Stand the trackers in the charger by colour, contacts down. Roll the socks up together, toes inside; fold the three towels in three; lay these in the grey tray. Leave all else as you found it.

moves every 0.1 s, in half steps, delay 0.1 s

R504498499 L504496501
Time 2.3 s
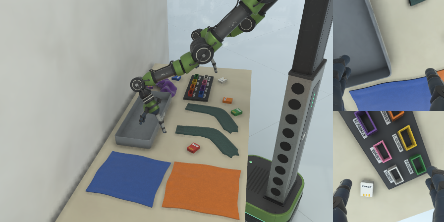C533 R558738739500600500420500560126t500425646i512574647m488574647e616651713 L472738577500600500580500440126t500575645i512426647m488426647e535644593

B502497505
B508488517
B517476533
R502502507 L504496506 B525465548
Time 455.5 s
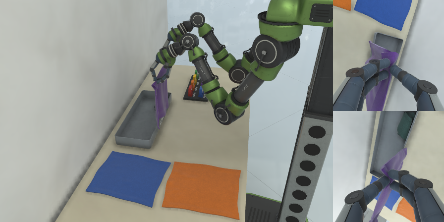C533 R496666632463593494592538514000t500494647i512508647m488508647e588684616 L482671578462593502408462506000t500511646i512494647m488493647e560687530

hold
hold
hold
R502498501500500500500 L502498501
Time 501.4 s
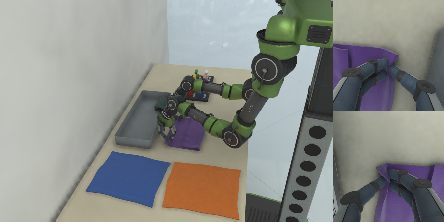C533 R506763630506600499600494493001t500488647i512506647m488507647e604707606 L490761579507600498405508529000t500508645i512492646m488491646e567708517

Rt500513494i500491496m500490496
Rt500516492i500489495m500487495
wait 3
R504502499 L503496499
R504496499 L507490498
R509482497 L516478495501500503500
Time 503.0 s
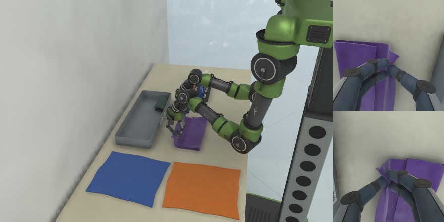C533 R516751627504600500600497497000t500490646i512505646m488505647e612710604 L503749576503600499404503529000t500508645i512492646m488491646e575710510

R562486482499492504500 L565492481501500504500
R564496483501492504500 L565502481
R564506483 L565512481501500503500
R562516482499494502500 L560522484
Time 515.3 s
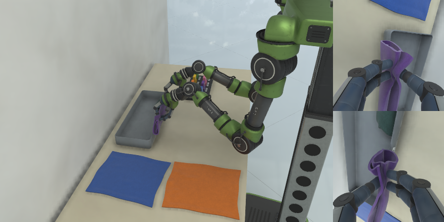C533 R494726629459591497591541506004t500482645i512505647m488502646e613710605 L481726579460591509411459521003t500519645i512499645m488498645e577710510

R401498521 L403498521
R403504521499502502500 L403504521
R405510522 L405512522
R412518520501504503500 L412518520
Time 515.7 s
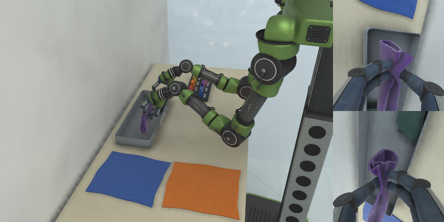C533 R477726632458591497591542506004t500482645i512505647m488502646e598705609 L465726583459591509411458520003t500519645i512499645m488498645e566707518

R419522518501506503500 L419522516
R430522515 L432522514
R441520513 L442520511
R453518510500504500500 L453518510
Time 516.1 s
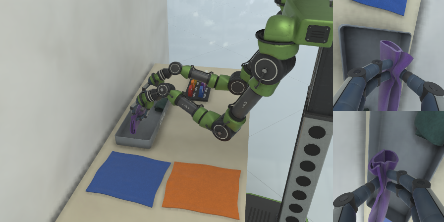C533 R463730636458591498591542504004t500482645i512504647m488502646e587699612 L451730586459591509412458520003t500519645i512499645m488498645e557703523

R462516509 L462516509
R468514507 L470514507
R475510505501502503500 L475510505
R484508503 L484508503
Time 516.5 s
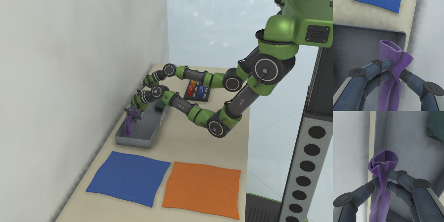C533 R457733637458591498591542502004t500482645i512504647m488502646e580695614 L445733588459591509412458520003t500519645i512499645m488498645e552700526

R491504501 L489504501
R496502501500502500500
hold
hold
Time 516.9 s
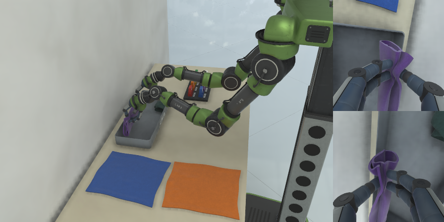C533 R455734638457590499590543502004t500482645i512504647m488502646e578693614 L443734588459591509412458520003t500519645i512499645m488498645e550699527

hold
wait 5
R500500500 L500502500
R497506501 L497508501
R491516503 L491518503
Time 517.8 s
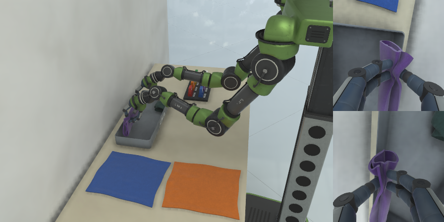C533 R454735638458591499591542501004t500482645i512504647m488502646e578693614 L442734588459591509412458520003t500519645i512499645m488498645e550699527

R486528504500502500500 L486528504
R484540505 L484540505
R486552504500504500500 L484550503
R489556503502504501500 L487556502
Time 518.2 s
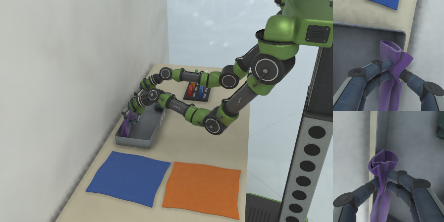C533 R452740639458591499591542501004t500482645i512504647m488502646e575691615 L440740589459591509412458520003t500519645i512499645m488498645e548698528

R496558501502506501500 L494558500
R507556498501506496500 L505558497501500496500
R516554495501508492500 L516556495499500491500
R526550492500508487500 L525552493498500487500
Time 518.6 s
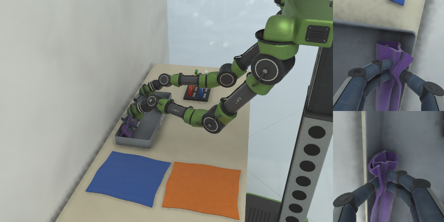C533 R451750639459591501591541498004t500482645i512505647m488502646e572689615 L439750590460591509411459520003t500519645i512499645m488498645e546696529

R531546489499508483500 L530546493497500484500
R535538490500506481500 L532538491497500482500
R533528490500504481500 L535530490495500482500
R532520491500502481500 L532520491497500482500
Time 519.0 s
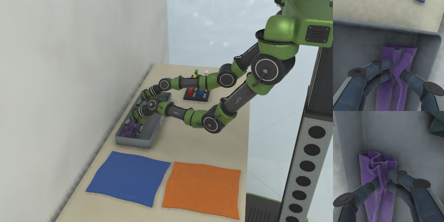C533 R456757638467595502594533494004t500482645i512505647m488502646e572688614 L444757588468594507408467521003t500519645i512499645m488498645e546696529

R527512494499502483500 L528514492497500484500
R520506496498500487500 L521508494497500489500
R514502496499500491500 L514506494497500491500
hold
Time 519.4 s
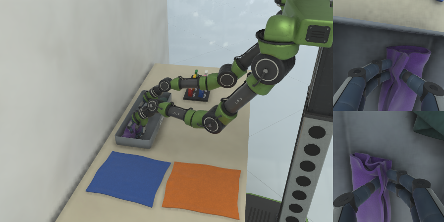C533 R460760637476597502597524494004t500482645i512505647m488502647e572689614 L448760587476597506406475521003t500518645i512498646m488498645e547697529

hold
hold
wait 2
R504498499499498496500t500511496i500492496m500493496 L503494499499500496500t500490496i500505497m500505497
R507496498501496492500t500503498i500504498m500505499 L503492499499500491500t500497499i500494500m500494500
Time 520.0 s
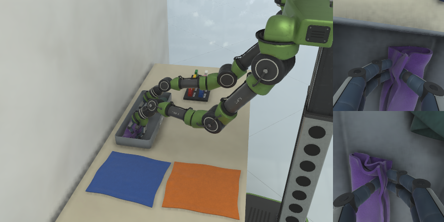C533 R460760636477597502597523494004t500482645i512505647m488502647e572689614 L448760587478597505405477522003t500518645i512498646m488498645e546696529

R507494498499496489500t500494500i500516500m500518500 L505490497499500491500t500506500i500481501m500481501
R507494498t500491501i500519500m500522500 L505492497499500491500t500509501i500478501m500478501
R507494498500500494500t500490501i500518500m500520500 L508494496498500493500t500510502i500480501m500481501
R509496497500500494500t500495501i500509500m500510500 L507496498t500505501i500490500m500491500
